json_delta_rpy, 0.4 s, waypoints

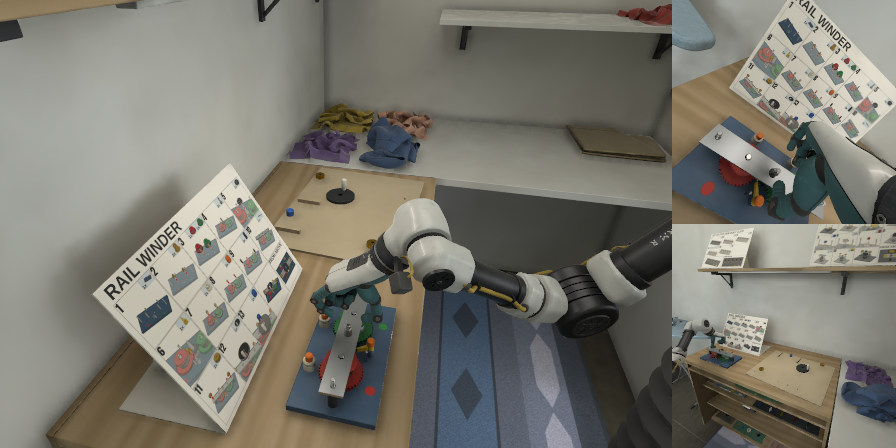R 550 -352 103, 0 1 -100, 91 -42 0, 30, tips 16 16 107, 16 78 108, 6 44 76, -10 40 65, -22 39 59. Base. Camera 684 162 642, -18 -82 -54, -98 21 0

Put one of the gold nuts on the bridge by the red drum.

{"arm": {"position": {"x": -0.3, "y": 0.3, "z": 9.5}, "rotation": {"roll": -0.6, "pitch": 0.1, "yaw": 0.0}, "grip": 0.28, "thumb": {"thumb_x": 0.0, "thumb_y": 1.7, "thumb_z": -1.0}, "index": {"index_x": 0.0, "index_y": -1.6, "index_z": -1.5}, "middle": {"middle_x": 0.0, "middle_y": -0.4, "middle_z": -2.8}, "ring": {"ring_x": 0.0, "ring_y": 0.0, "ring_z": 1.0}, "little": {"little_x": 0.6, "little_y": 0.0, "little_z": 1.2}}, "base": {"forward": -0.1, "left": -0.1, "turn_left": 0.0}}
